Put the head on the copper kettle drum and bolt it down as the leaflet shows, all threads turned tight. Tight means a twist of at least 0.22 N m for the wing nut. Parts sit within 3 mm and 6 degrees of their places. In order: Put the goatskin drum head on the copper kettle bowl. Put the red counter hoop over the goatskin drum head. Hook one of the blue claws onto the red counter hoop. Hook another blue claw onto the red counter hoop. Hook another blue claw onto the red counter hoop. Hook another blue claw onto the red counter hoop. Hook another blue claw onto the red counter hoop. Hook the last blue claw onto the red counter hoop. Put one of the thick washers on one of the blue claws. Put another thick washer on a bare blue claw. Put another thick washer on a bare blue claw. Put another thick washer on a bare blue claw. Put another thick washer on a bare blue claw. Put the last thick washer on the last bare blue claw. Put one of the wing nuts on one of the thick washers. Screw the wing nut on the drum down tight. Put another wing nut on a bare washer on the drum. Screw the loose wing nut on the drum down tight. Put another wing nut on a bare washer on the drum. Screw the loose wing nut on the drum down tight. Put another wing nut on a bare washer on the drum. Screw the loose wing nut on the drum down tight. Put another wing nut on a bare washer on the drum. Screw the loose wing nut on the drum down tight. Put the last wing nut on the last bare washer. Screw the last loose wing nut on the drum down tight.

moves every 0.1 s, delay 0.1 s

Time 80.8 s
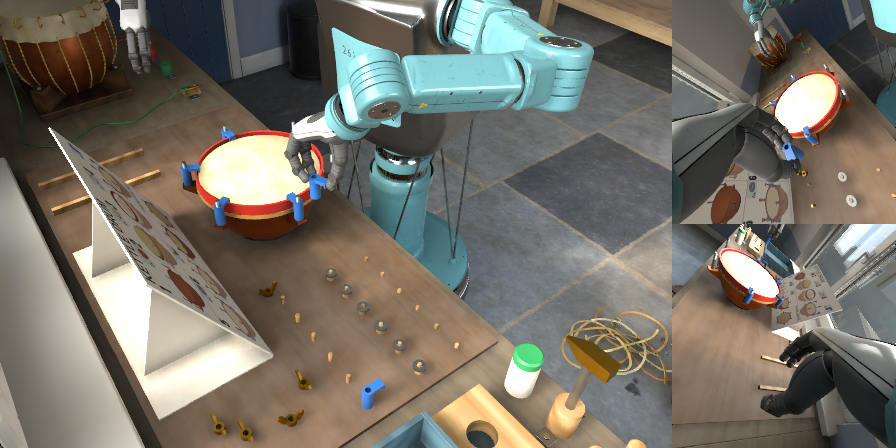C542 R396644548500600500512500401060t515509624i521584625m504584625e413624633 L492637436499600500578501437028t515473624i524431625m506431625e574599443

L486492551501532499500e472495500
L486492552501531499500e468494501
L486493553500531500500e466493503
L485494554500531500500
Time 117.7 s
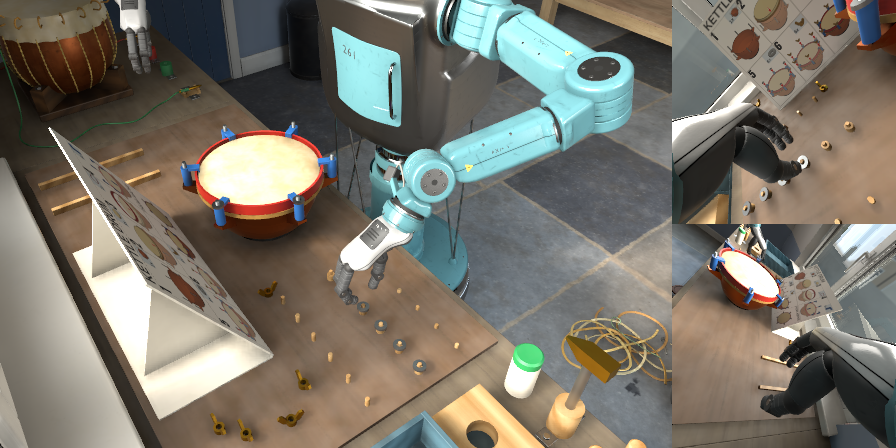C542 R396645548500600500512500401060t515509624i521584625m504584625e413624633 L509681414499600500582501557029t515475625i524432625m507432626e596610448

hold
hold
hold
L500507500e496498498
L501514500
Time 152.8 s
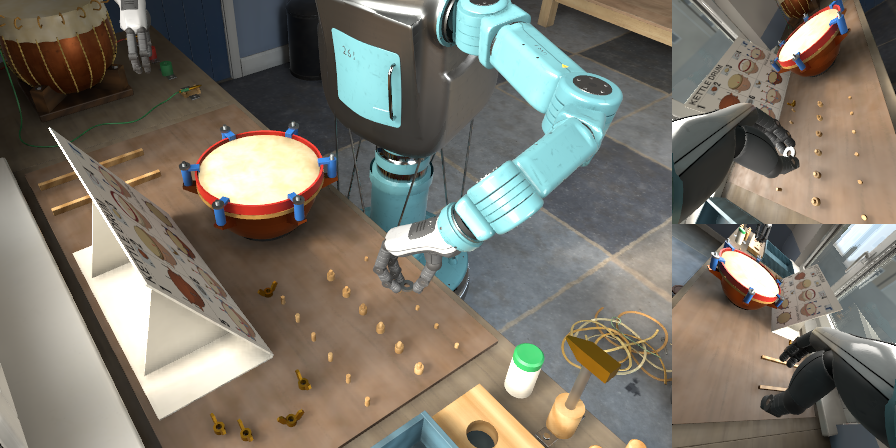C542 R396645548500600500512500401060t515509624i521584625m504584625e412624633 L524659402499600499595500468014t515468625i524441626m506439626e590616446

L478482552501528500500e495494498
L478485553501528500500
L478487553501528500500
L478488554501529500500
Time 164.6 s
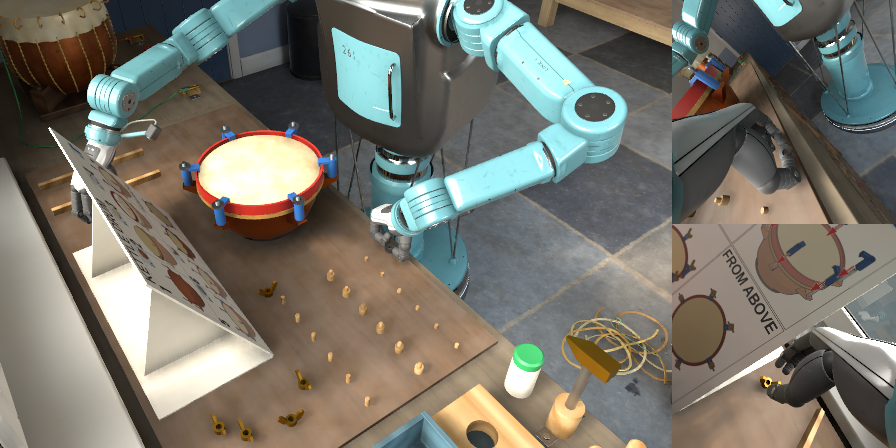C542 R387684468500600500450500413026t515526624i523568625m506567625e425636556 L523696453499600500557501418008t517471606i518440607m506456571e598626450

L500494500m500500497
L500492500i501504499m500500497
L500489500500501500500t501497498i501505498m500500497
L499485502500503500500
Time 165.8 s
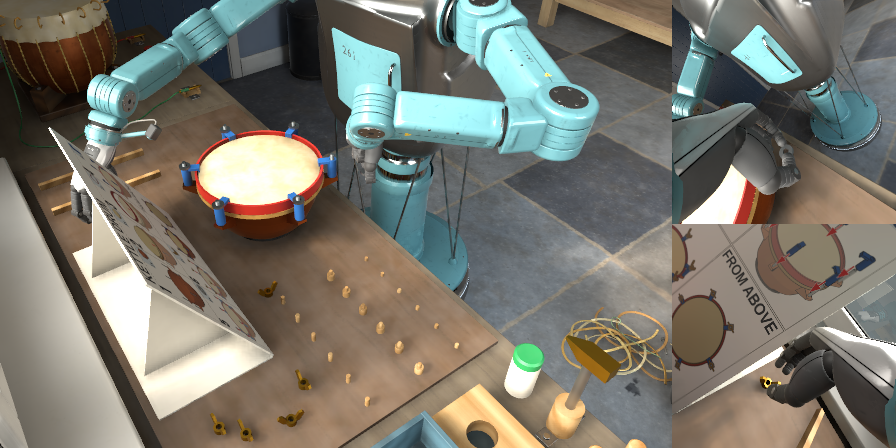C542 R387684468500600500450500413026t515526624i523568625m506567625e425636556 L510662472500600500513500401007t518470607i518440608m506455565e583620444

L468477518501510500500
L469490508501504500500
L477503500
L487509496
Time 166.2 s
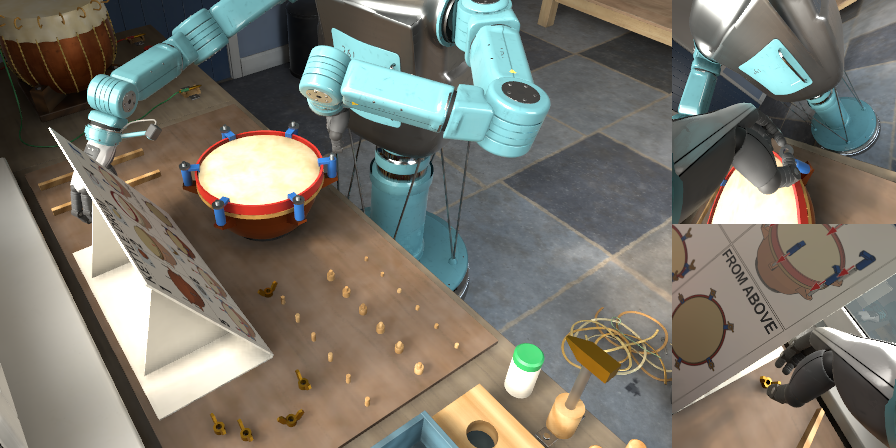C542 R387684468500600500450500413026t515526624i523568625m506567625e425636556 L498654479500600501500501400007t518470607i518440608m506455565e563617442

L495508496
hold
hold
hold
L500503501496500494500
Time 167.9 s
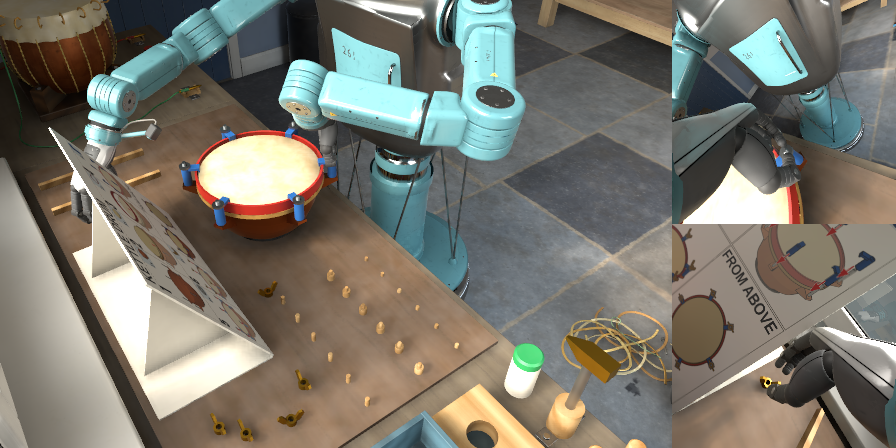C542 R387684468500600500450500413026t515526624i523568625m506567625e425636556 L496661478512599494500494400007t518470607i518440608m506455565e555619443

hold
hold
Lt499499499i500503498
Lt501500500i500501500
Lt500501500i500499500
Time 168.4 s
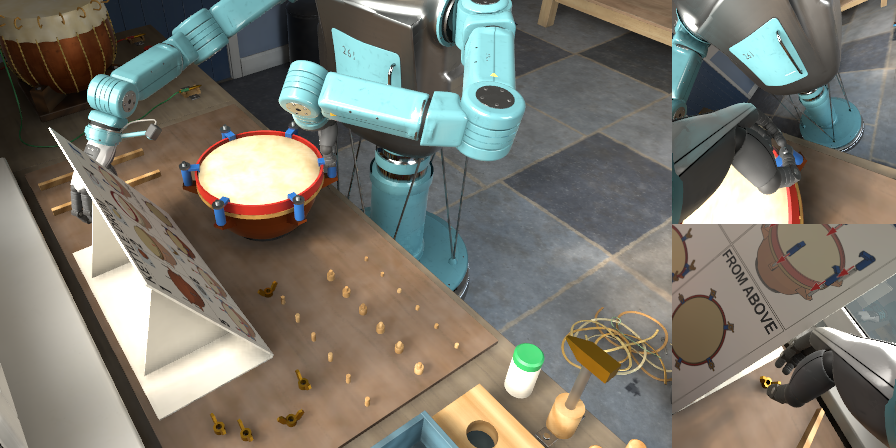C542 R387684468500600500450500413026t515526624i523568625m506567625e425636556 L496662478512599494500494400007t518470607i518440608m506455565e555619443

Lt500502500i500498500
Lt500503501i500497500
L500500500t500504500i500496500
Lt499506500i499492500m500501504
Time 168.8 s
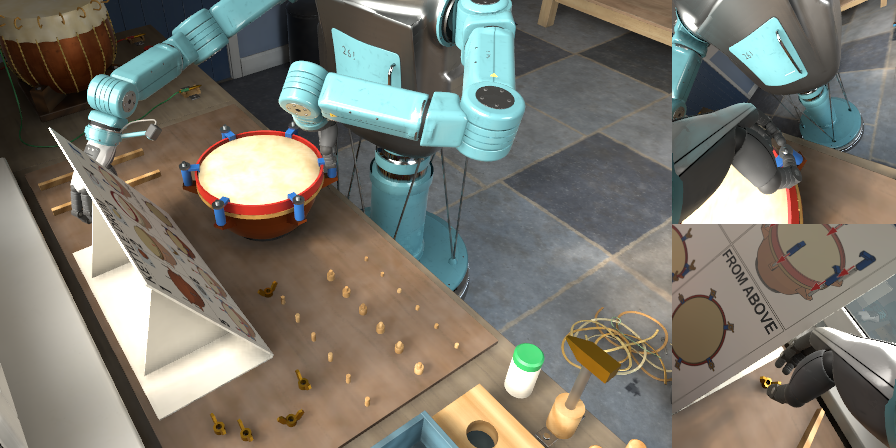C542 R387684468500600500450500413026t515526624i523568625m506567625e425636556 L496662478512599494500494400010t518472607i518438608m506455565e555619443

Lt499504500m500500506
Lt499502500m500500506
Lm500500505
hold
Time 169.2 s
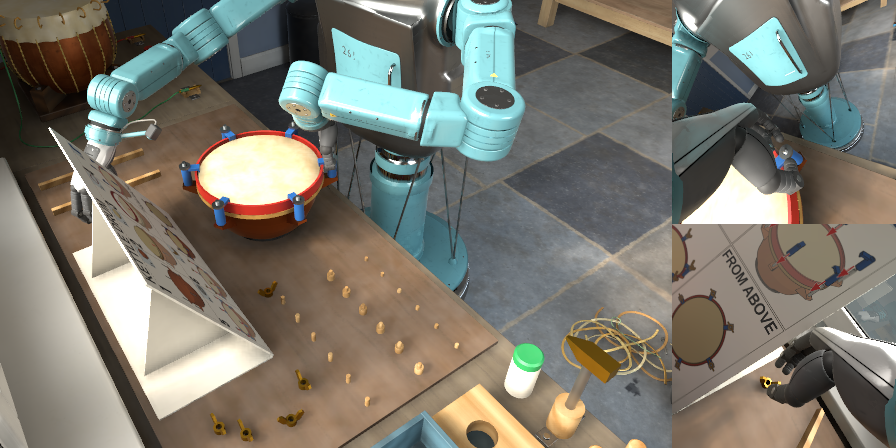C542 R387684468500600500450500413026t515526624i523568625m506567625e425636556 L496662478512599494500494400019t517477607i517431608m506456570e555619443

Lm500501502
L500495500
L500486500m500500501e498490500
L500474499500499500500
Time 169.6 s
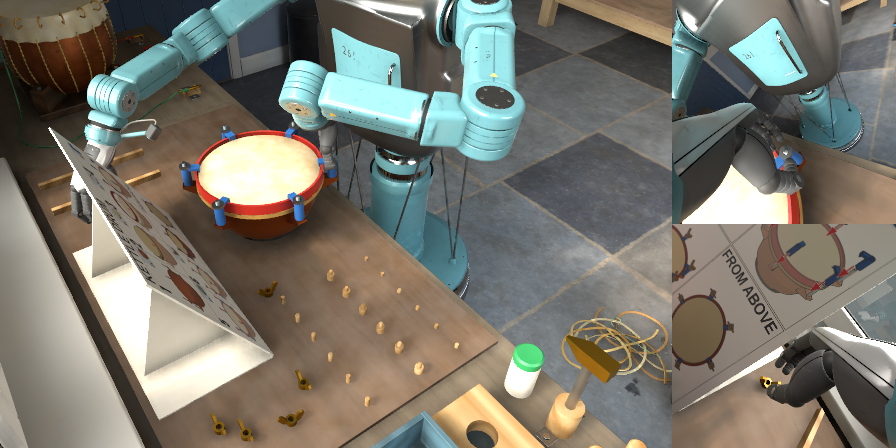C542 R387684468500600500450500413026t515526624i523568625m506567625e425636556 L496661478512599494500494400019t517477607i517430608m506457573e555619443

L501465497500495500500
L505463487500490502500
L511467471500486503500
L516479458500482503500
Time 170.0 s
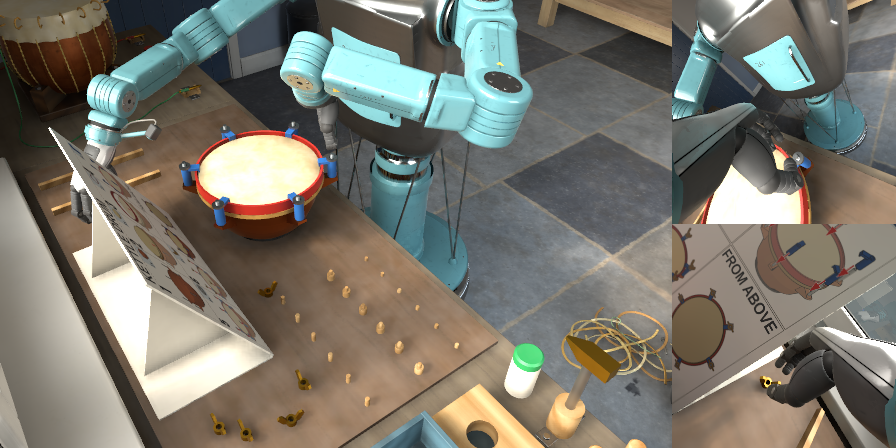C542 R386684468500600500450500413026t515526624i523568625m506567625e426636556 L497648476511599495507494400019t517477607i517430608m506456574e558612442

L518497451500480504500e541498501
L519512449500478504500
L519519449500478504500
L518520452500480504500
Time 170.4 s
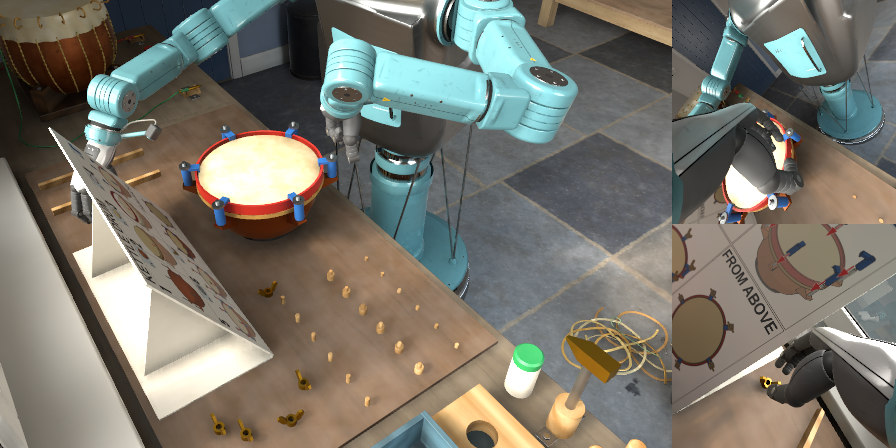C542 R387684468500600500450500413026t515526624i523568625m506567625e426636556 L504645457506600498535496407019t517477607i517430608m506456574e573611442

L516519457500483504500
L514517462500486503500
L512514468500490502500
L510511475500493502500
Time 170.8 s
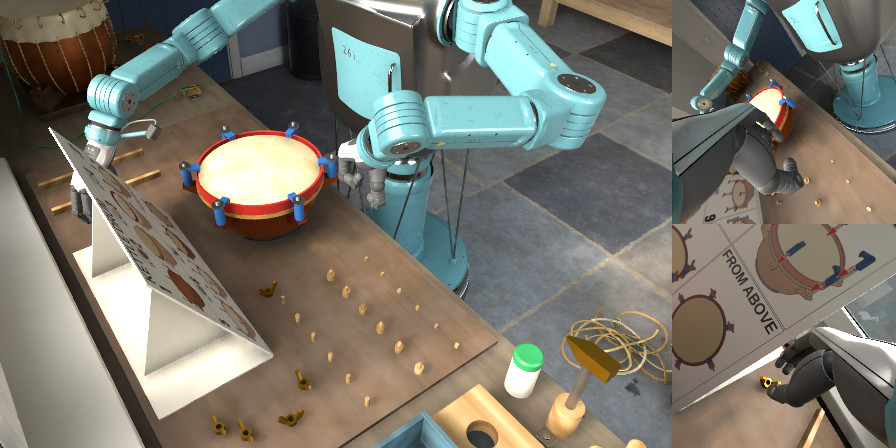C542 R387684468500600500450500413026t515526624i523568625m506567625e426636556 L510653438501600500558499419019t517477607i517430608m506456574e584615444

L508509481500495501500
L505506488500497500500
L502503495500499500500
hold
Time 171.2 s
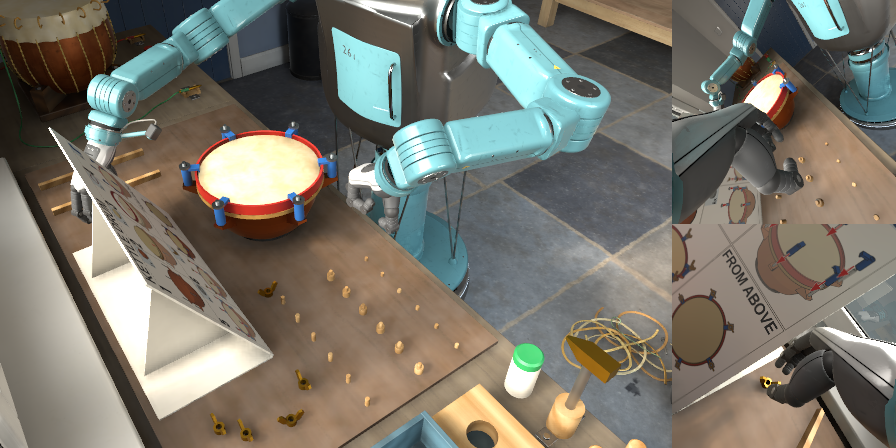C542 R387684468500600500450500413026t515526624i523568625m506567625e426636556 L513657429500600501565501424019t517477607i517430608m506456574e586616444

hold
hold
hold
R500507500
R500514500500501500500
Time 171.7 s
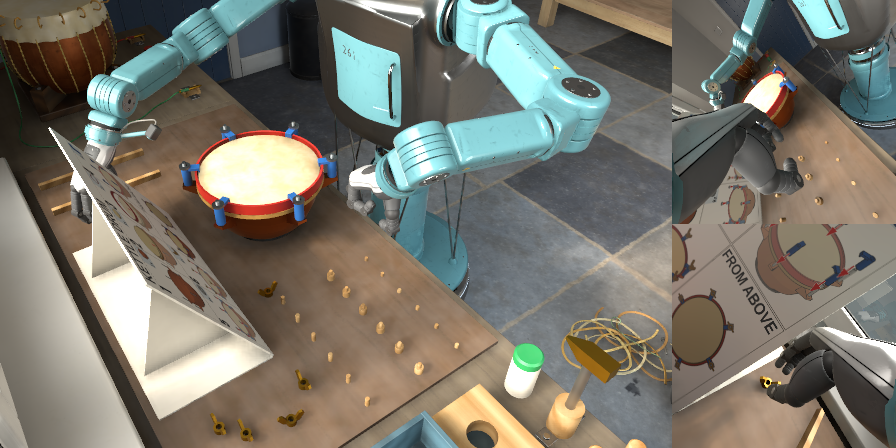C542 R387684468500600500450500413026t515526624i523568625m506567625e426636556 L513657429499600500565501424019t517477607i517430608m506456574e586617444

R500517500
R500514500499501500500
R500511500
R500508500
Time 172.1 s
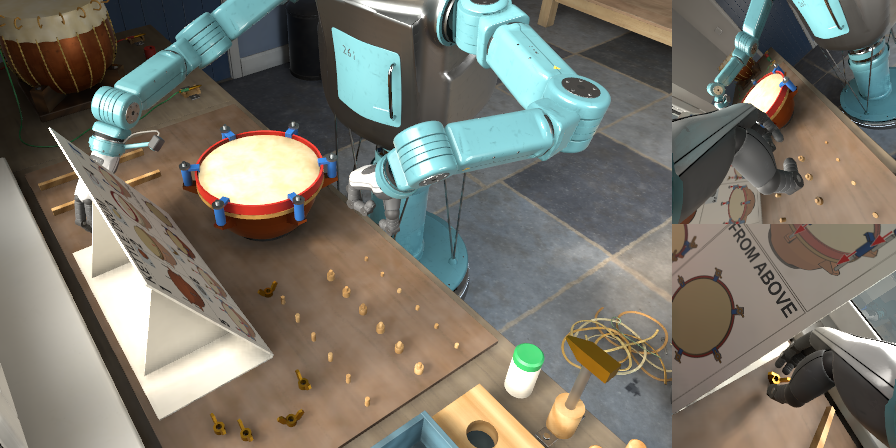C542 R387691468500600500449499414026t515526624i523568625m506567625e427638555 L513657429500600500565501424019t517477607i517430608m506456574e586617444

hold
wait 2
Rt501505500i500496500m500496500
hold
Ri500496500m500496500
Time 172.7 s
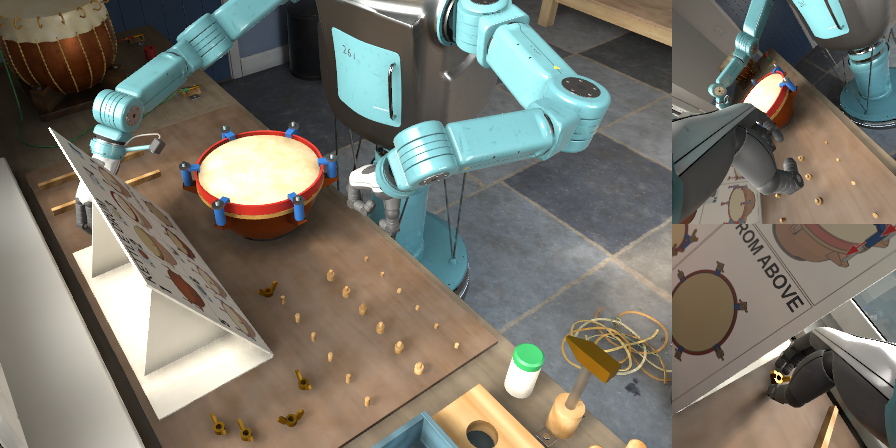C542 R387692468500600499449499414025t515526624i523567625m506567625e428638555 L513657429499600500565501424019t517477607i517430608m506456574e586617444

Rt500505500i500496500m500496500
Ri500496500m500496500
Rt500505500i500496500m500496500
Rt500505500i500495500m500496500
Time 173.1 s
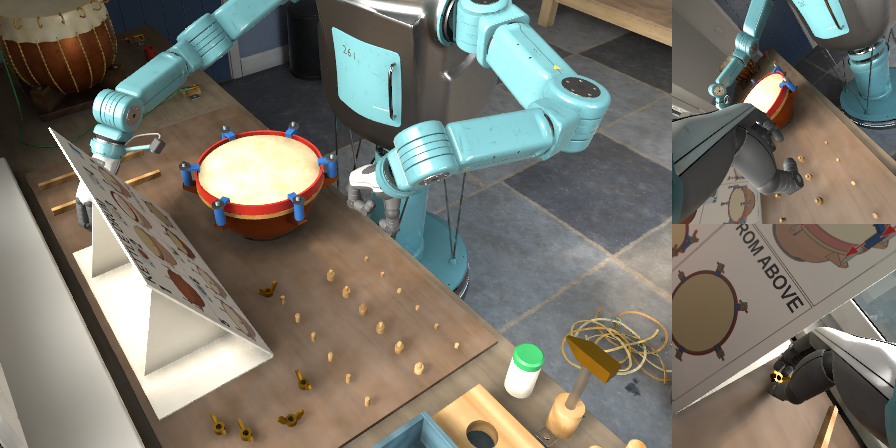C542 R387692468500600499449499414016t515530625i523562625m506561625e428638555 L513657429499600500565501424019t517477607i517430608m506456574e586617444

Rt500506500i500495500m500496500
Rt500506499m500496500
Rt501504499i500500499m500499500
Rt501508497i500499499m500498498
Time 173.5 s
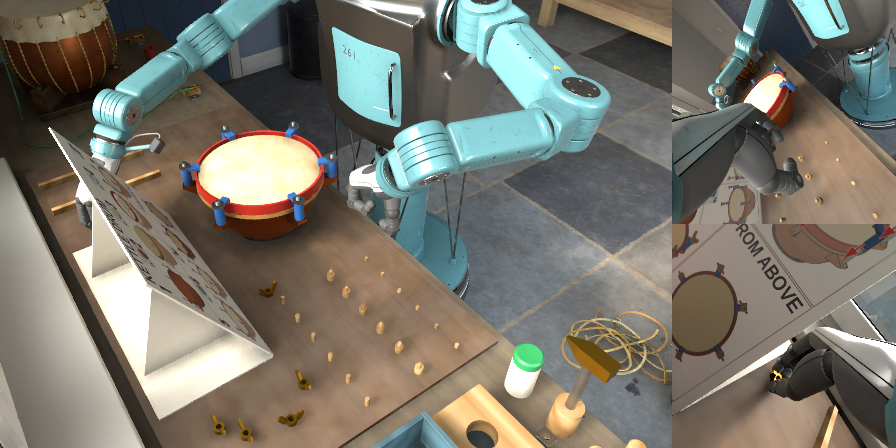C542 R387691468500600499449499414009t515532625i523557625m506558626e428638555 L513657429499600500565501424019t517477607i517430608m506456574e586617444

Rt501509497i500498499m500497498
Rt500509497m500496498
Rt500508498i499497499
hold
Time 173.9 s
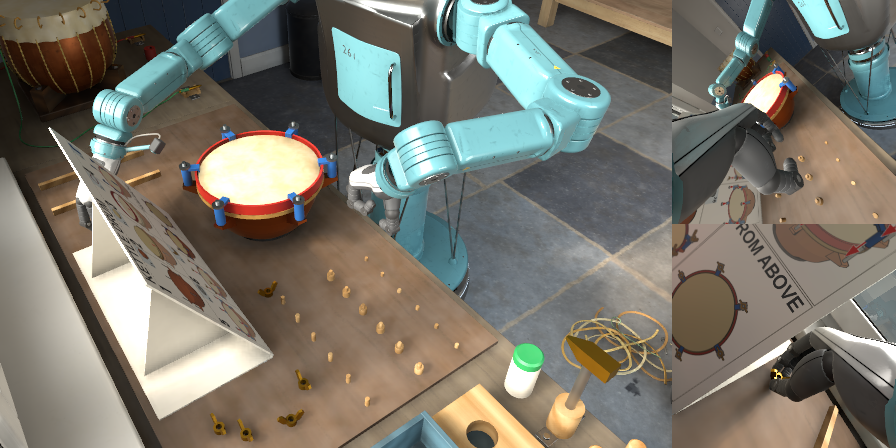C542 R387692468500600499449499414008t515534624i524557625m506558625e428639555 L513657429499600500565501424019t517477607i517430608m506456574e586617444

hold
hold
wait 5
R498499503501499500500
R495493507501497500500
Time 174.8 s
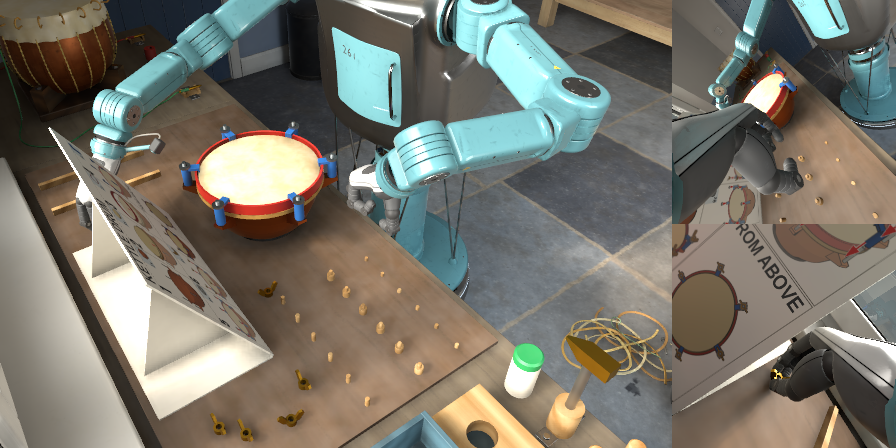C542 R387692468500600499449499414008t515534624i523557625m506558625e428639555 L513657429499600500565501424019t517477607i517430608m506456574e586617444

R494486516500491500500
R497482529499482500500e473506538 L500499500
R505480537500475500500 Le501496500
R515478536500470500500
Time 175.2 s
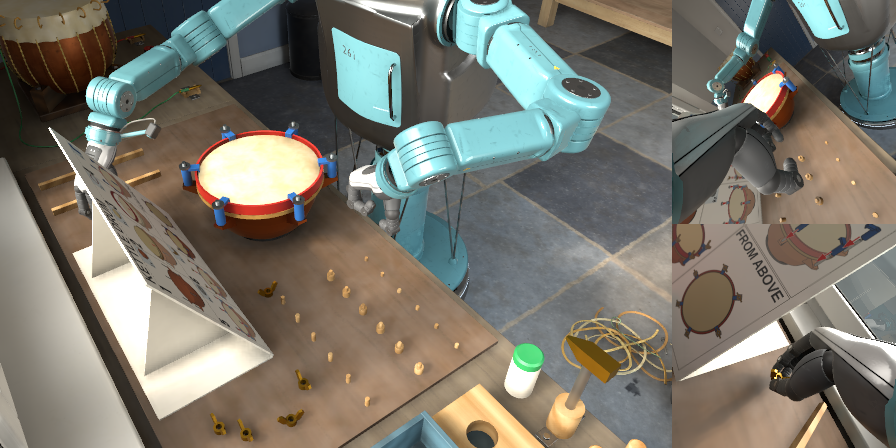C542 R385687474500600499461499408008t515535624i523557625m506558625e421640564 L513657429499600500565501424019t517477607i517430608m506456574e586617444

R523476531500467499500
R526477527501466499500
R526478523501466499500
R526479519500465499500
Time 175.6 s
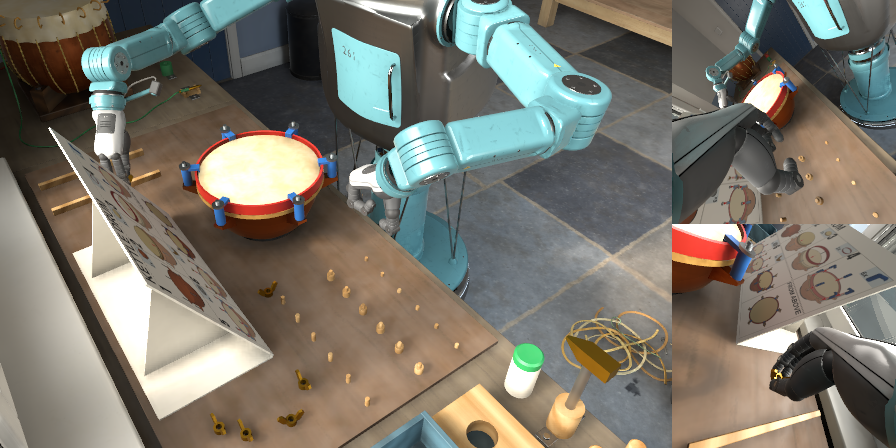C542 R394678488499600500505500400008t515535624i523557625m506558625e414640578 L513657429499600500565501424019t517477607i517430608m506456574e586616444

R527479517500465499500
R527479516500465500500
R528479515501466500500
R528479513501466499500
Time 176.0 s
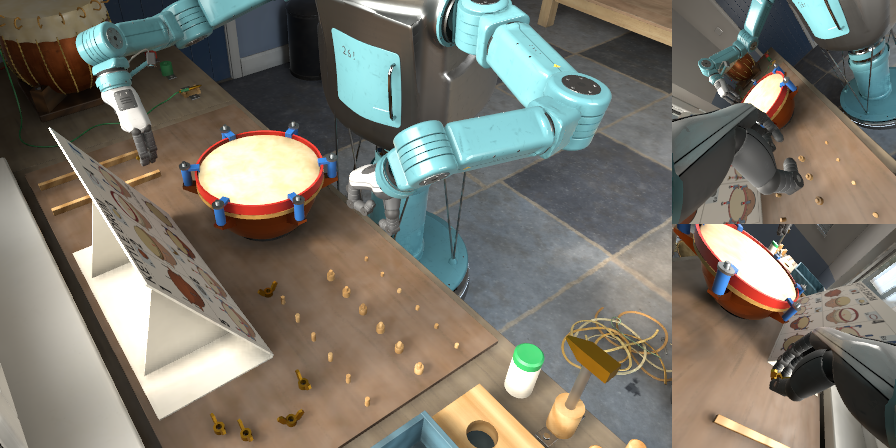C542 R405669495499600499553500415008t515535624i523557625m506558625e413638579 L513657429499600500565501424019t517477607i517430608m506456574e586616444

R529479511501465499500
R530478511500465499500
R531477510500466500500t499507498m500495498
R533476509501466500500e504481481
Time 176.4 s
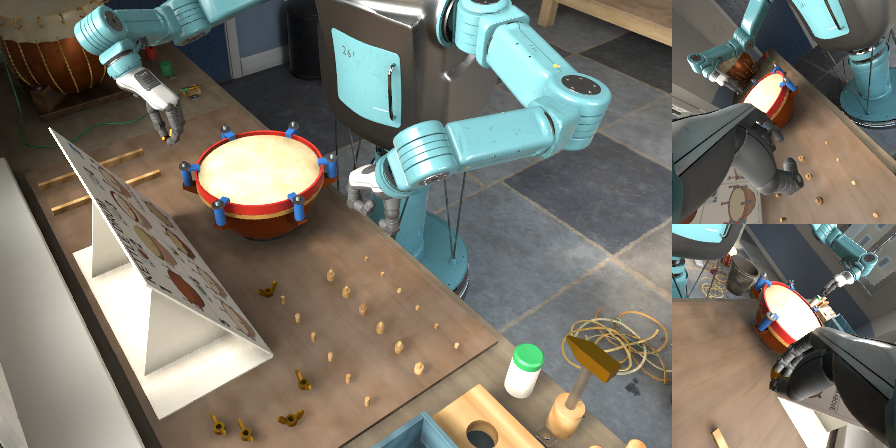C542 R417660500500600499587500450008t515535624i523557625m506558625e414633573 L513657429500600500565501424019t517477607i517430608m506456574e586616444

R535476507501466500500e503473482
R537477505501468500500e504470482
R538483503500472499500e505473484
R536493501500477499500e506480486
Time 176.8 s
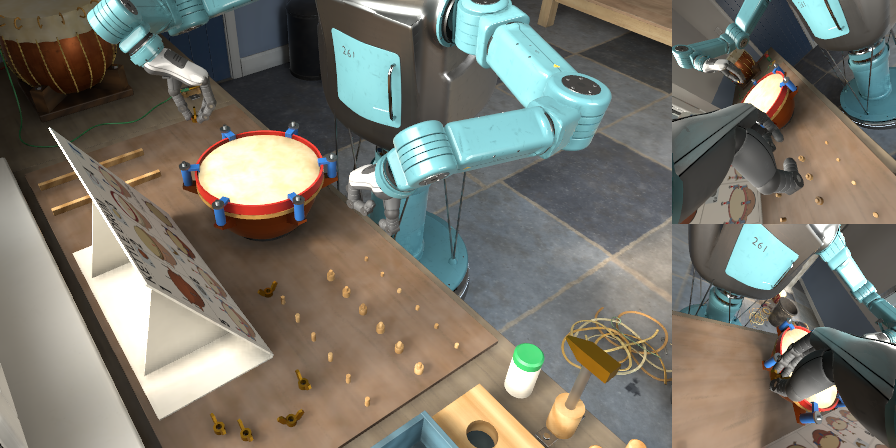C542 R431650503499600500600500497008t515535624i523557625m507558625e415624566 L513657429500600500565501424019t517477607i517430608m506456574e586616444

R528504500501483500500e506487489
R515512499501489500500e504495493
R505513499500495499500
R501507499
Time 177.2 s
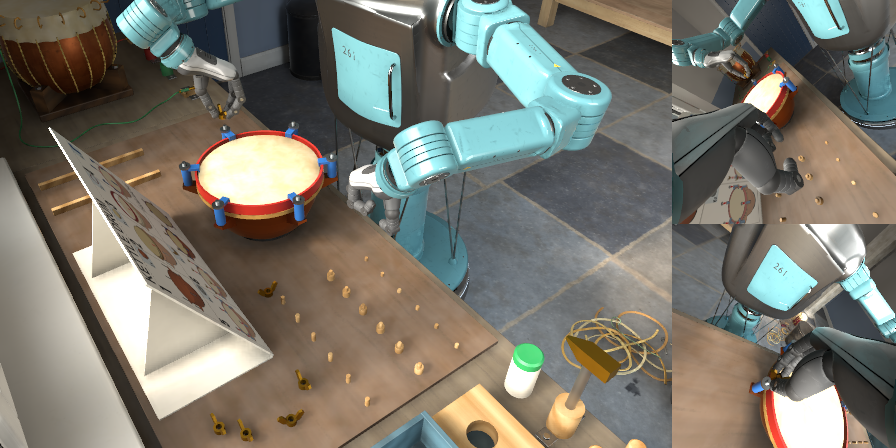C542 R443651503500600500597500523008t515535624i523557625m507558625e417618561 L513657429500600500565501424019t517477607i517430608m506456574e586616444

hold
R500500500
hold
hold
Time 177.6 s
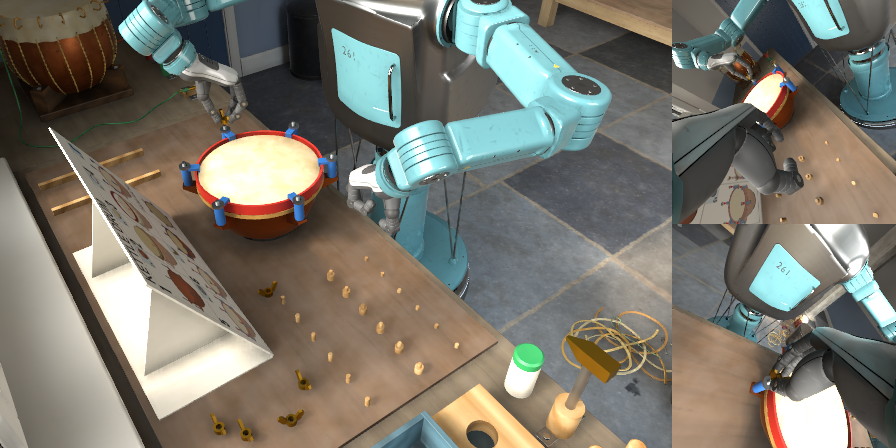C542 R443652503501600500597499525008t515535624i523557625m507558625e417619561 L513657429499600500565501424019t517477607i517430608m506456574e586616444

hold
R499502500500500498500
R498504501501500495500
R498504501
R499503500
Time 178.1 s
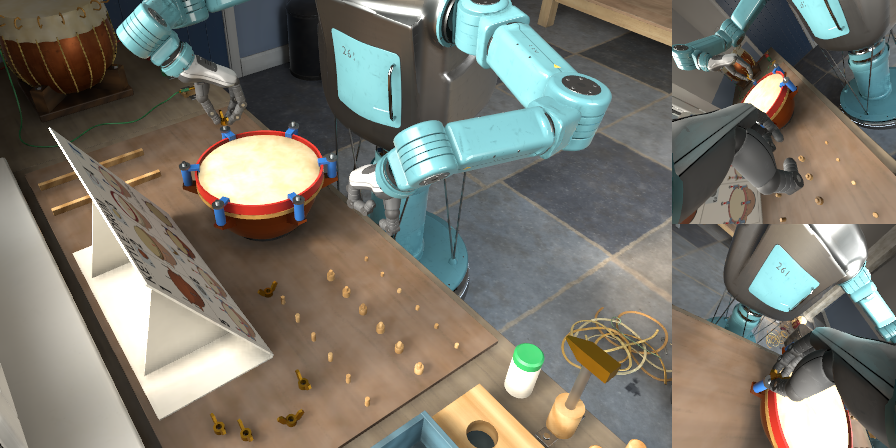C542 R443653503504600500597496524008t515535624i523557625m507558625e417620561 L513657429499600500565501424019t517477607i517430608m506456574e586616444

R500502500
R500503500
R500504500
R500504500500502500500
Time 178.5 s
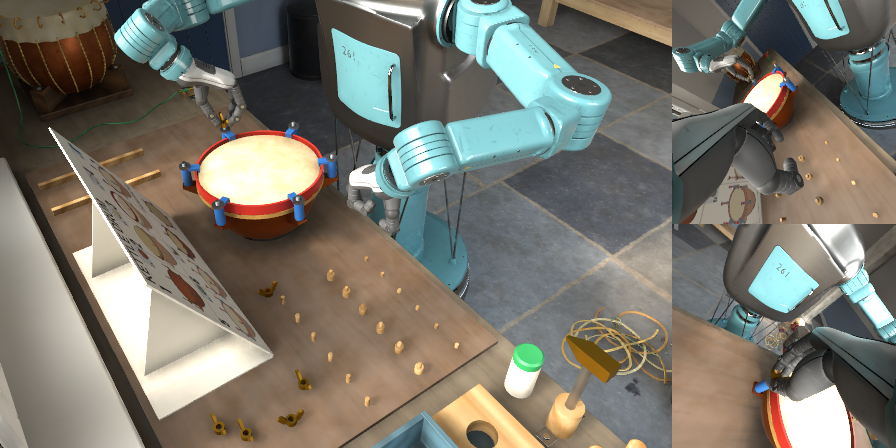C542 R443654503505600501597495524008t515535624i523557625m507558625e417621561 L513657429499600500565501424019t517477607i517430608m506456574e586616444

R500502500500516500500
R500501500500532500500
R500501500499539500500e481505538
R500501500499540500500t501506498
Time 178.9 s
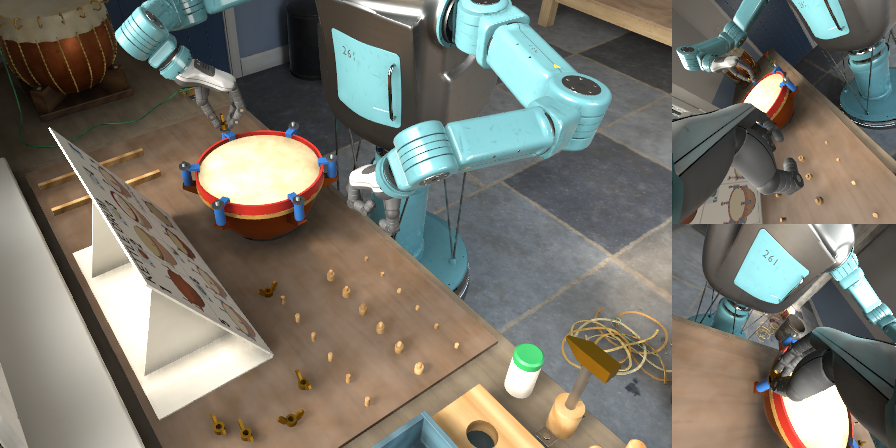C542 R443655503505600500600495502008t514535624i523557625m507558625e414623567 L513657429499600500565501424019t517477607i517430608m506456574e586616444

R500501500500541500500
R500501500500539499500
R499501500500524499500
R499501500500509499500
